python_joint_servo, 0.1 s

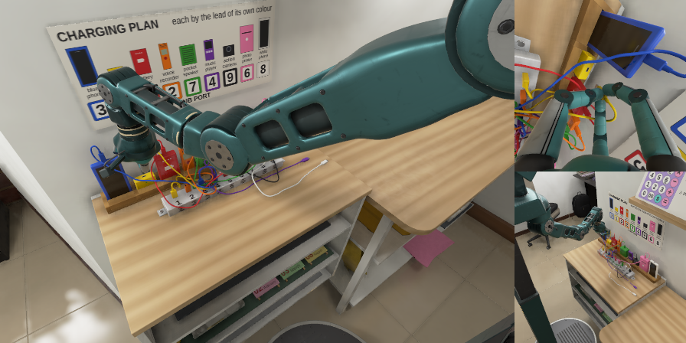R joints -25 45 57 3 -104 26, 643 230 134, 60 2 -80, 80 -2 60, 3, tips 0 -4 147, 11 6 152, -11 7 151. Torso joints 741. Base. Camera 10 283 592, 61 -42 -67, -55 -83 1
arm.servo_j([-0.435, 0.785, 1.003, 0.050, -1.820, 0.446])
arm.gripper.move(0.003)
arm.move_thumb(0.000, -0.004, 0.147)
arm.move_index(0.011, 0.006, 0.152)
arm.move_middle(-0.011, 0.007, 0.151)
torso.move(0.741)
base.move(0.000, 0.000, 0.000)

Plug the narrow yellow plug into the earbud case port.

arm.servo_j([-0.438, 0.798, 0.975, 0.040, -1.806, 0.439])
arm.gripper.move(0.011)
arm.move_thumb(0.000, 0.007, 0.140)
arm.move_index(-0.016, -0.008, 0.132)
arm.move_middle(0.015, -0.009, 0.132)
